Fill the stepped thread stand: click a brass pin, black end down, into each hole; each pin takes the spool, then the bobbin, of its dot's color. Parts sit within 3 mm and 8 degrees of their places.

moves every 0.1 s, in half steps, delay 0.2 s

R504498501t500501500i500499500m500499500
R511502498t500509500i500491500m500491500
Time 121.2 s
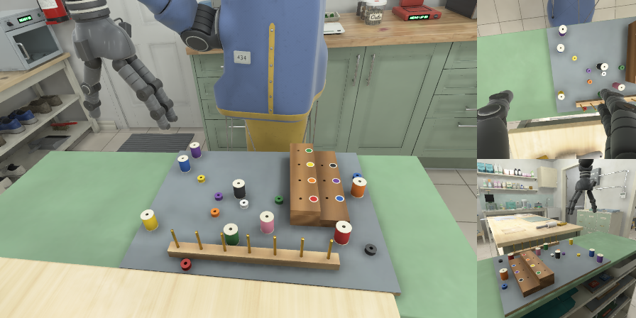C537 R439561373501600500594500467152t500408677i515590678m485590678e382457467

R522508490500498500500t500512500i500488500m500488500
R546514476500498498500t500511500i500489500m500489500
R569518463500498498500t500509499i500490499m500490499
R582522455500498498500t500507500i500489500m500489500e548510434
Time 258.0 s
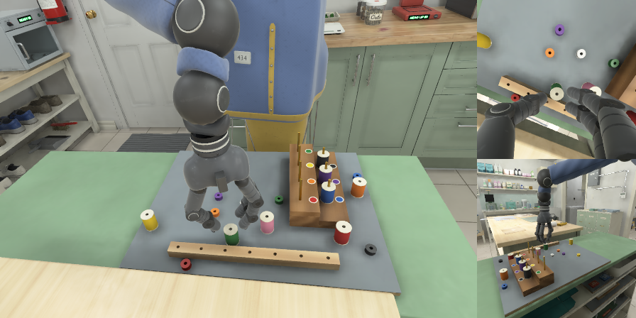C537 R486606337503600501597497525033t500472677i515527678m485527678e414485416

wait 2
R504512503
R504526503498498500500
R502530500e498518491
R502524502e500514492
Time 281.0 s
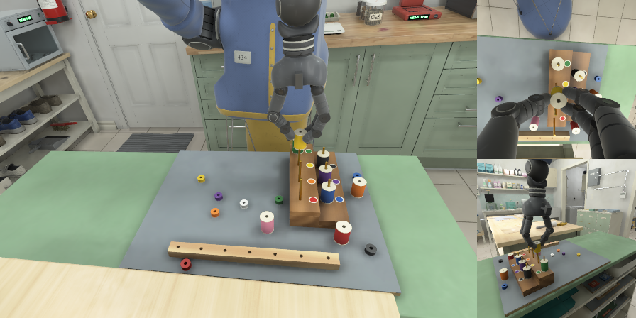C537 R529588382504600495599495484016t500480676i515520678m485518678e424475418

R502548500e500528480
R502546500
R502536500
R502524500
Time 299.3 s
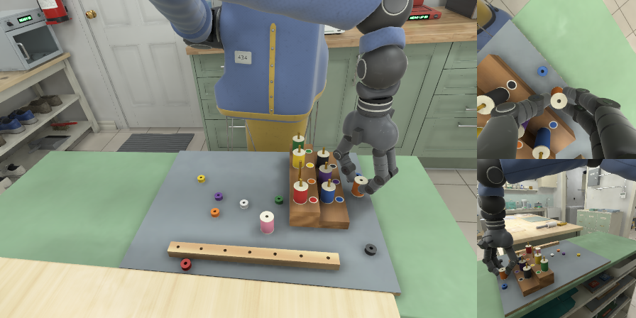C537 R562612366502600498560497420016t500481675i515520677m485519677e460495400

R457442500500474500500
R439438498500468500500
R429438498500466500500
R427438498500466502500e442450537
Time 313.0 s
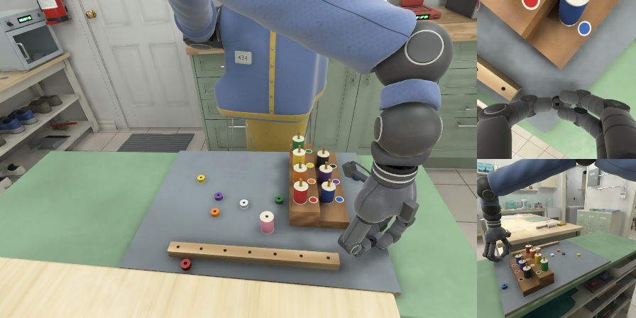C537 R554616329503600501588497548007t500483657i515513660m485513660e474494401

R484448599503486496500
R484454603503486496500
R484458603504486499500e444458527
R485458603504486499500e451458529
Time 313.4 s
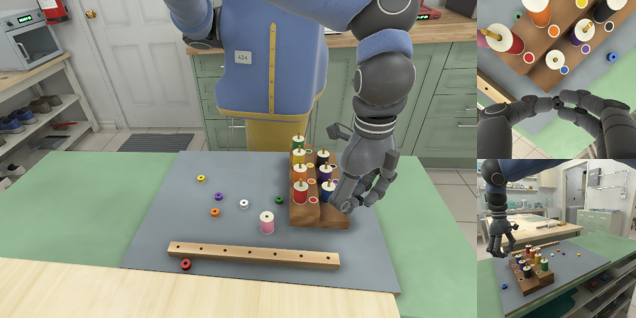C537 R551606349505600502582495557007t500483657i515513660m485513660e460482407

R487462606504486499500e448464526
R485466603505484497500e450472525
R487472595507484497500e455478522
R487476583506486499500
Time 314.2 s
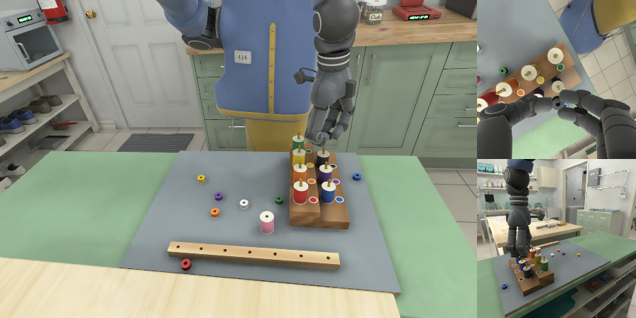C537 R546594385507600506569491572007t500483657i515513660m485513660e443470417

R502512502502498500500
R502506502
R502502502
hold
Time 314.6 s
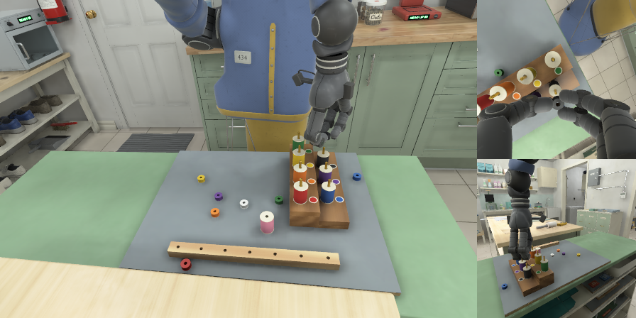C537 R546596386507600507568490573007t500483657i515513660m485513660e442471416

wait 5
R504500501
hold
hold
R502498500
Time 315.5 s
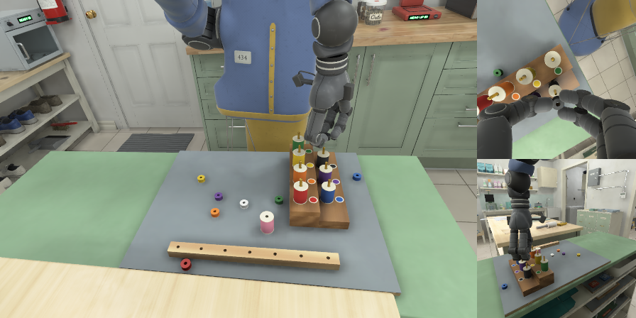C537 R546596386507600507568490573007t500483657i515513660m485513660e443471416

hold
R502500502
R499510504
R495522503498500500500
R498526502
R500522502e502512492
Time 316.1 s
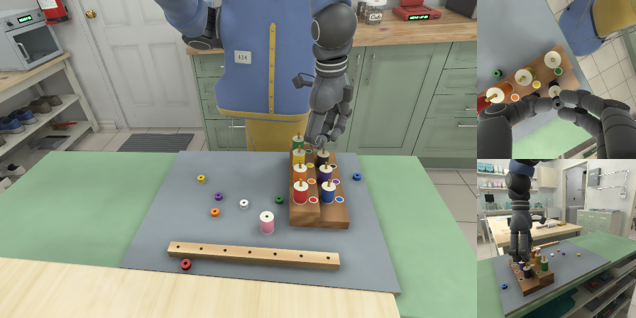C537 R546599386507600507568490573007t500483657i515513660m485513660e442473415

R502518502e503508495
R504512501
R504506501t500505498i500493496m500494497
hold
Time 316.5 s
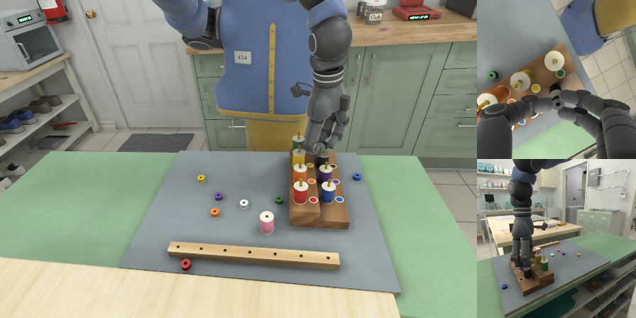C537 R546603386507600507568491573007t500483657i515513660m485513660e443475414

hold
hold
R502508502
R502518500
R502520500
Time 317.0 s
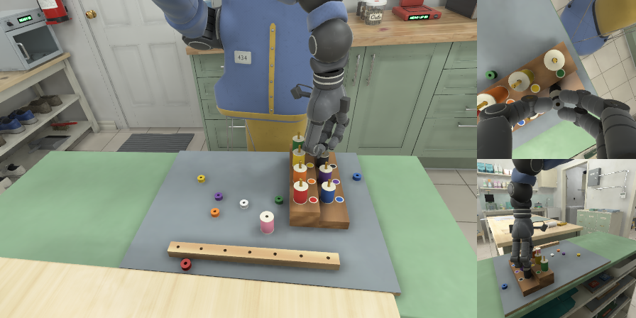C537 R546604386507600506568491573007t500483657i515513660m485513660e443475413

R502512500
R502504502
hold
hold
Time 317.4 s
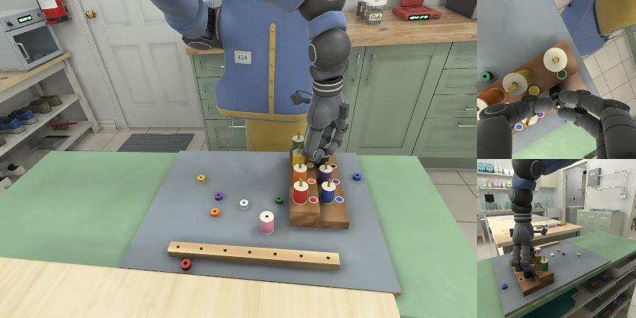C537 R546608386507600507568490573007t500483657i515513660m485513660e443477412

hold
Rt500505499i500494497m500495498
Rt500502500i500497499m500498499
Rt500499500i500501500m500501500
Rt500498500i500502500m500502500
Rt500497500i500503500m500503500
Rt500496500i500504500m500504500
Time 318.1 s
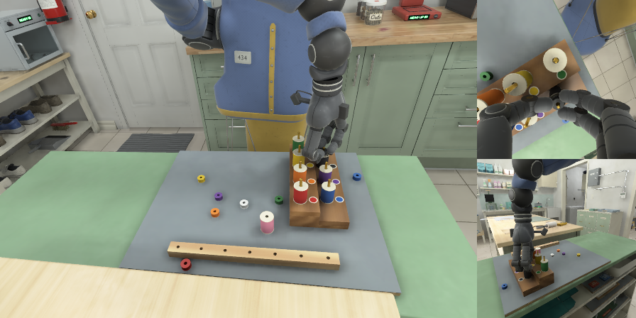C537 R546608386507600507568490573009t500483658i515514660m485514660e443477412

Rt500493501i500507500m500508500
Rt500492502i500507500m500506500
Rt500493502i500505500
Rt500498501i500502500
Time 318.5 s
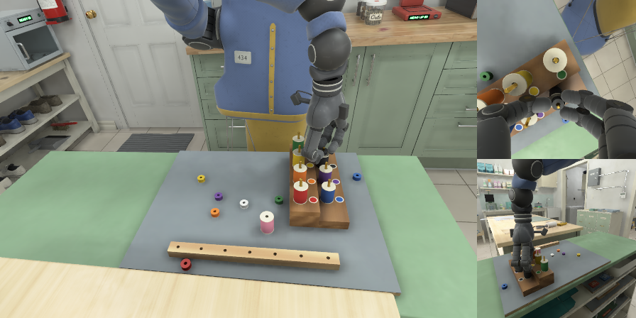C537 R546608386507600507568491573018t500478657i515519660m485519660e443477412

Rt500502500
R504492501
R504482501
R502466500
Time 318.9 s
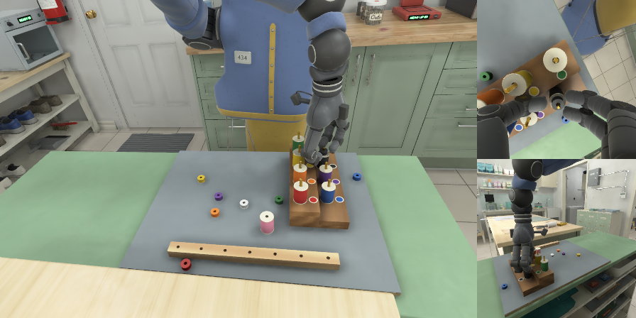C537 R546608386507600507568490573025t500475659i515522660m485522660e443477412

R502454502
R508462500
R522484494500498502500e526488503
R542506486497496504500e556498493
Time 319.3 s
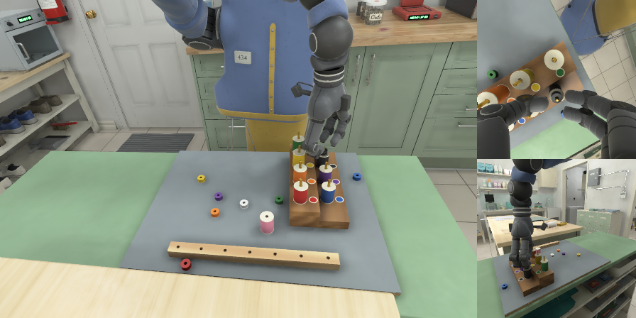C537 R546600386507600506568491573023t500476659i515522660m485522660e442473415

R564522478495494505500e579512483
R572538476495494505500e588522479
R572548476495494503500e588528479
R555552482495496503500
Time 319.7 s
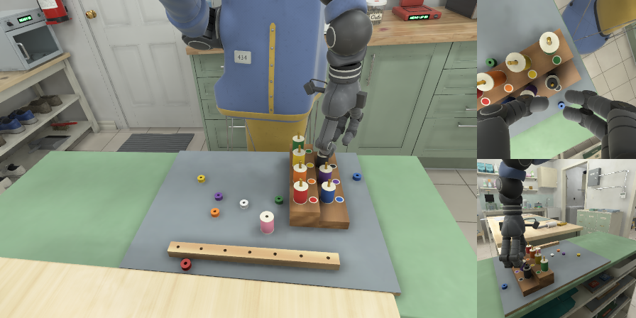C537 R556603382504600505566494575023t500476659i515522660m485522660e458475412

R535550489495496503500
R517538495
R506526501
R500514502
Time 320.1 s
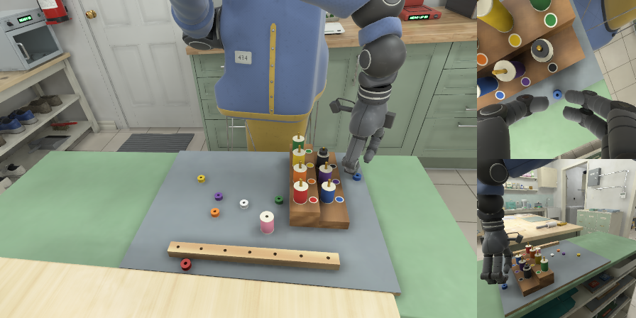C537 R566614378501600503563497577023t500476659i515522660m485522660e471481408

R500506502
R502502502
hold
hold
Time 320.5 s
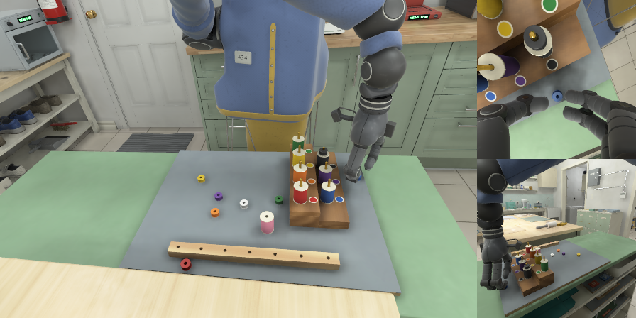C537 R567617378501600502563498577023t500476659i515522660m485522660e471482407

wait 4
R500496502
hold
R500498502
hold
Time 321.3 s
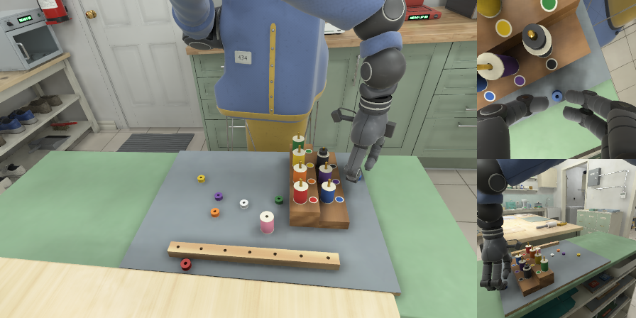C537 R567617378501600502563498577023t500476659i515522660m485522660e471482407

R500498502
hold
R500506502498500500500
R499518504
R499524504
R502522502
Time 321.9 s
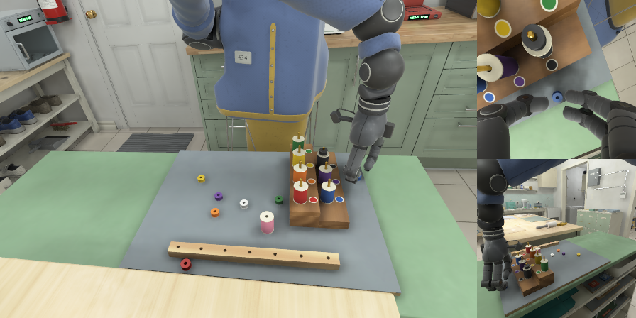C537 R567619378501600501563498577023t500476659i515522660m485522660e471483407

R502516502
R500512502
hold
hold
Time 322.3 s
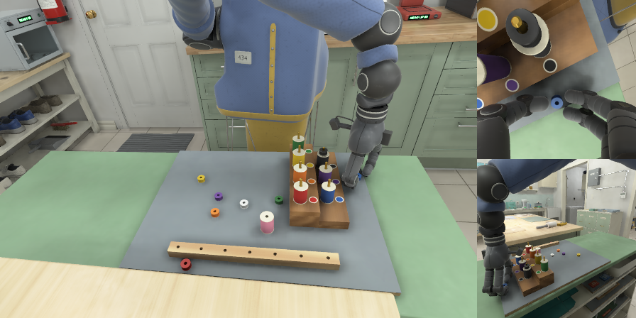C537 R567624379501600501563498577023t500476659i515522660m485522660e471486405

Rt500501500i500498500m500498500
Rt500505500i500495500m500495500
hold
Ri500495500m500495500
Rt500503500i500495500m500495500
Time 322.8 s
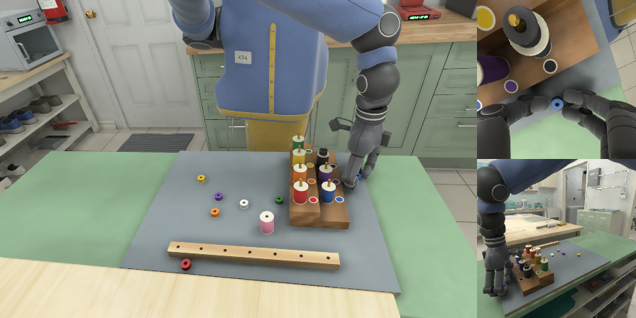C537 R567624379501600501563498577016t500480658i515519660m485518660e471486405

Rt500503500i500495500m500495500
Rt500498500i500495500m500500499
Rt500499500i500499500m500499500
Rt500502499i500499499m500498499
